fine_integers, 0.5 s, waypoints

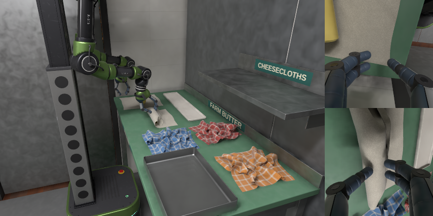R 354 -117 866, 50 0 -87, 87 0 50, 20, tips 0 -19 145, 12 18 146, -12 18 147. L 238 302 851, 6 0 -100, -100 0 -6, 29, tips 0 24 146, 12 -22 147, -12 -23 147. Base. Camera 36 -1312 1393, 28 88 -39, 95 -31 -1
35395,-11656,86605,19229,19306,5154,1972,0,-1918,14509,1152,1766,14644,-1152,1762,14650,23780,30196,85134,-21971,21883,-675,2939,0,2396,14594,1152,-2242,14700,-1151,-2264,14690,0,0,0

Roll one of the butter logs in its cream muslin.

38195,-11605,87286,19230,19301,5139,2024,0,-2001,14545,1152,1756,14648,-1152,1776,14638,23793,30193,85131,-21973,21884,-672,2947,0,2364,14588,1152,-2226,14693,-1152,-2213,14684,13,1,0
